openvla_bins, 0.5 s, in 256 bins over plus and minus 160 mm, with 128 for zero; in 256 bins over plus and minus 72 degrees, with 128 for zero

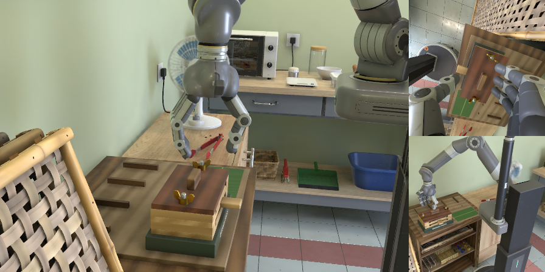R 8 15 987, -4 96 29, -99 -1 -10, 75, tips 0 -50 176, 30 47 178, 0 48 178, -30 47 178. Base. Camera 545, 3 -95 -30

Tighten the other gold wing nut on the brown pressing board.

146 104 134 128 128 128 126 128 128 128 128 128 128 128 128 128 128 128 128 128 128 128
